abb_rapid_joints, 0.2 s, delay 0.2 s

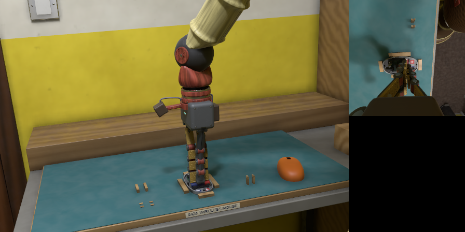R joints -24 4 35 100 1 41 123, 477 203 51, -1 1 -100, -98 19 1, 0. Torso joints 155. Camera -240 569 429, 88 -39 -28, -42 -91 -7
MoveAbsJ [-23.8,3.6,35.4,100.3,1.5,40.6,123.4], vmax, fine, tool0;
g_MoveTo 0.0;
Set_torso [154.7];

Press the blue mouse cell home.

MoveAbsJ [-23.9,3.5,35.3,100.4,1.5,40.9,123.5], vmax, fine, tool0;
